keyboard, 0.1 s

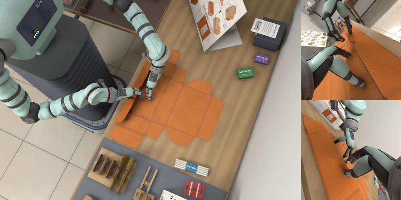R -176 1154 438, 35 93 5, 93 -36 13, 28, tips 12 20 104, 18 61 105, 4 61 105. L -103 1199 492, 0 100 -3, 35 3 94, 81, tips 13 10 103, 18 -88 105, 3 -92 105. Base. Camera 1212, -9 94 34, 100 9 0

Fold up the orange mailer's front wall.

R> thumb 1 -2 0 L> x9 middle 0 1 0
